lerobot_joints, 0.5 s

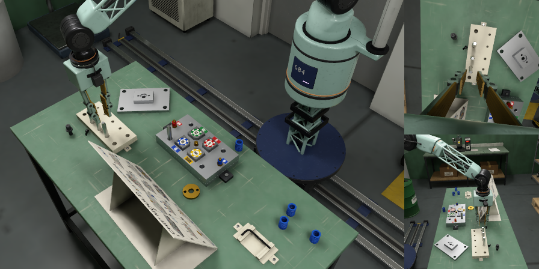R joints 17 56 67 1 58 73, 967 -276 149, -1 1 -100, -100 0 1, 34. Torso joints 167. Base. Camera 1390 741 1198, -44 -50 -75, -74 67 -1
{"j1.pos": 16.6, "j2.pos": 55.6, "j3.pos": 67.2, "j4.pos": 0.6, "j5.pos": 58.0, "j6.pos": 73.0, "grip.pos": 19, "t1.pos": 166.5, "forward.pos": 0.0, "left.pos": 0.0, "turn_left.pos": 0.0}

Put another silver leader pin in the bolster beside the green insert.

{"j1.pos": 16.5, "j2.pos": 55.6, "j3.pos": 68.0, "j4.pos": 0.2, "j5.pos": 56.4, "j6.pos": 73.3, "grip.pos": 19, "t1.pos": 166.6, "forward.pos": 0.0, "left.pos": -0.1, "turn_left.pos": 0.0}
